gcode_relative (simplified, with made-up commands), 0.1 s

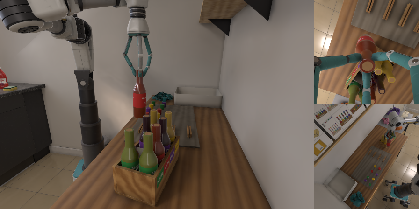R 337 -502 335, 1 0 -100, 89 -45 1, 20, tips 0 -16 198, 15 9 199, -14 8 199. Base. Camera 301 -1200 427, 15 94 -30, 99 -15 1

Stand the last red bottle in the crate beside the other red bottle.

G91 G1 X-13.4 Y-19.7 Z4.6 A-0.1 B0.1 C-0.3 S22.1
